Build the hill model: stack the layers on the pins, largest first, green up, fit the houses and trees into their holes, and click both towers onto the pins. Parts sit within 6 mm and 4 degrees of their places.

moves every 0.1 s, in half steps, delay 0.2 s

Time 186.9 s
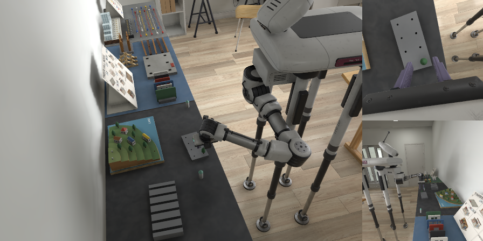C543 R505750476491591541597500522046e596717429

hold
R498526504501500501500
R497550506
R497558506503500500500
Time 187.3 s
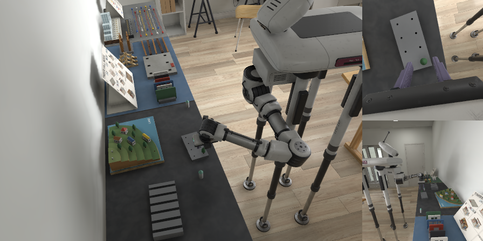C543 R505750476491591541597500522046e596717429

R498548504e505520506
R501528501
R500510500
hold
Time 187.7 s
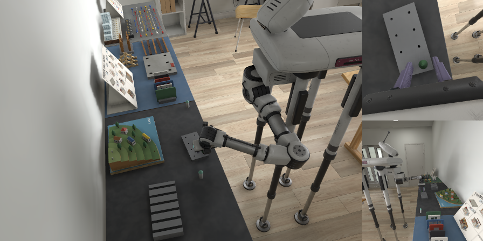C543 R504761477491590543597499522046e597724431

R500500500500500500460
R500500500500500500460
R500500500500500500460
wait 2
R500500500500500500469
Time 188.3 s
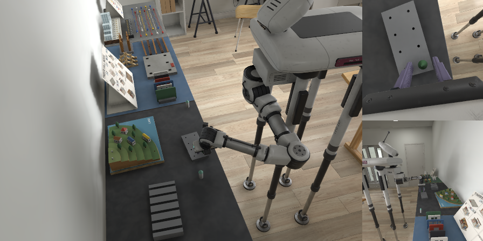C543 R504762477491590543597500522045e597724431

hold
hold
R500496500
R497468500
R490440501500496500500
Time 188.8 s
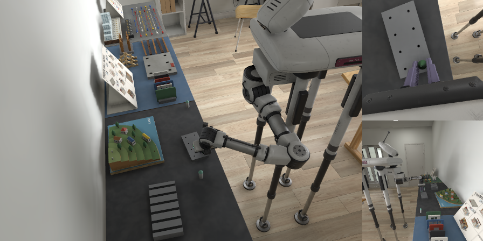C543 R504761477491590543597500522018e597724431

R455442504500484500500
R416464506500470500500e429470479
R389484510500462500500e410474479
R384490509499458501500e407474485
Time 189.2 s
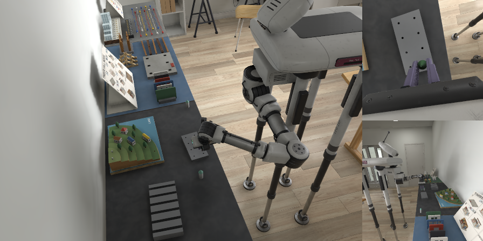C543 R501753477489590542596500527018e593720429

R384492509499458501500e408476489
R385492508499458501500e408478495
R385494508499458501500e408480500
R385494508499458501500e409476505
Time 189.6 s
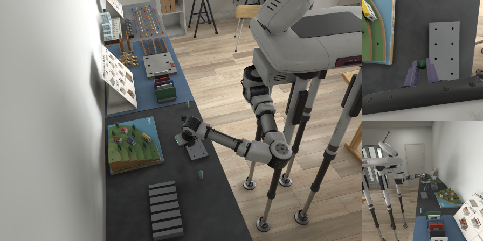C543 R479750479478590537586499552018e575714425

R385494508501458501500e409474510
R389498507501460501500
R411512506499466501500
R438526503499476501500
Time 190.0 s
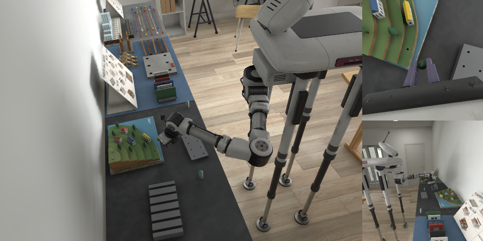C543 R455748481469590530568499574018e556709426

R467526500499488501500
R489518500
R499510499
hold
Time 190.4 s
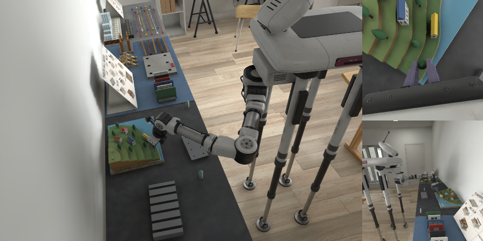C543 R442752482464590524554499584018e544709429

hold
hold
R501502501499498501500
R501506501497498503500
R501510501497500503500
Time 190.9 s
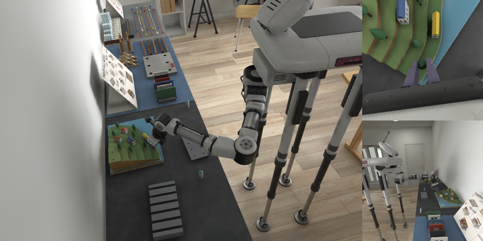C543 R441753482464590523554500584018e544710429

R500512503
R499512501
R499512501
R500514500
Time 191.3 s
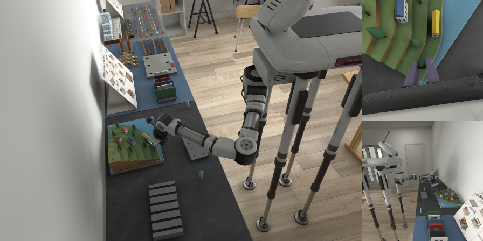C543 R442755482463590522553502585018e545711429

R500516500
hold
R500504500
hold
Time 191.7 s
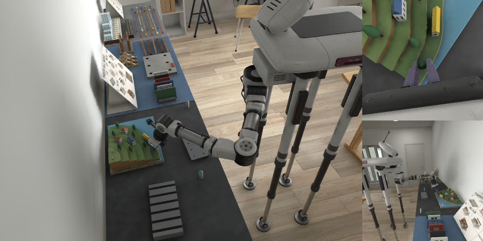C543 R441758482462590522553502585018e545712429

hold
R500502500500500500511
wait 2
R500502500
R501484499e499482499
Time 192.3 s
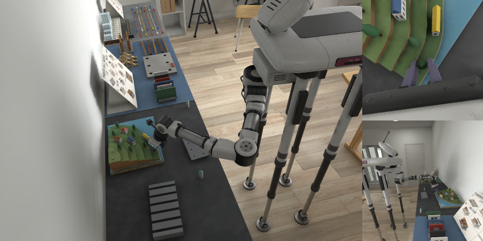C543 R441758482462590522553502585029e545713429

R504452499
R522440485501502501517
R551454467503506503500
R577478448504508504500
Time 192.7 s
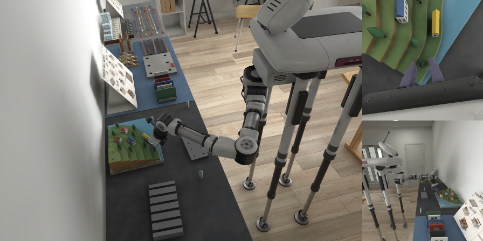C543 R442752482462590522553502585036e545710429

R590494441507510505500e615522484
R594506440507512505500e618528492
R596508439507512505500e620530501
R597508440507512505500
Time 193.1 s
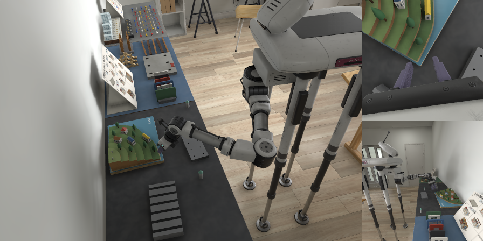C543 R458748471461588527558501581046e562711425

R597506438505512506500
R596508439504512504500
R596508439506512503500e601526530
R592508440506510503500e589520532
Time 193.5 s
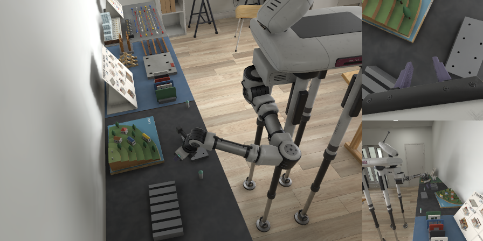C543 R477750459460585533565501576046e586718427

R587508441506510503500e581522535
R574512454506508503500e562524532
R554522467504506502500
R531524480501504501500
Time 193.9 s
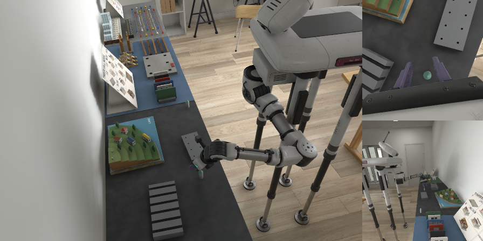C543 R495751447460583539570500571046e605724434

hold
R503502497
hold
R500500500
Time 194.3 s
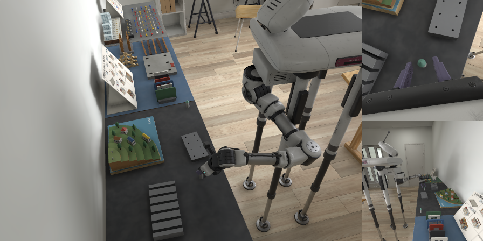C543 R501755443459581541572500570046e611727438

R499504501
R493526501500502500500
R489548502500504500500
R489558502e490526504
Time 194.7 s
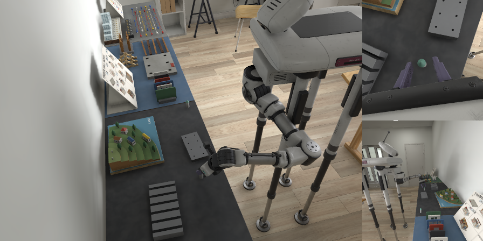C543 R501755443460582541572500570046e611727438

R493550501e497520506
R497530500500500500500
hold
hold
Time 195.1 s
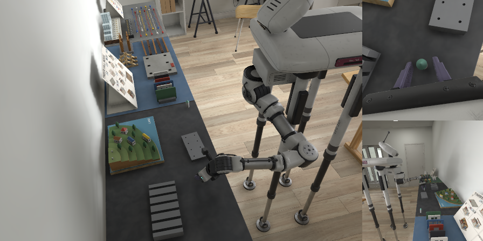C543 R499766444460582542573500569046e610732438

R500500500500500500460
R500500500500500500460
R500500500500500500460
R500500500500500500460
R500500500500500500471
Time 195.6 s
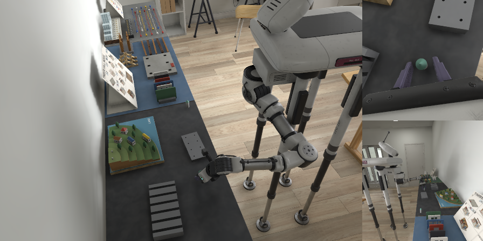C543 R499766444460582542573500568044e610733439

hold
R497494500
R490470501
R477446505
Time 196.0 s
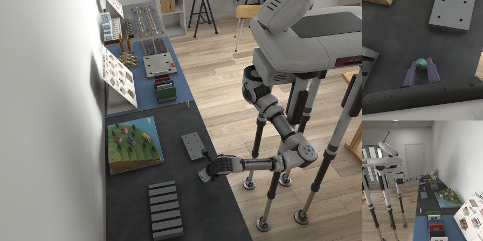C543 R499766444460582542573500568020e610733439

R444444516e448468467
R408460524e418470458
R388472529e397474459
R384476531e392474466
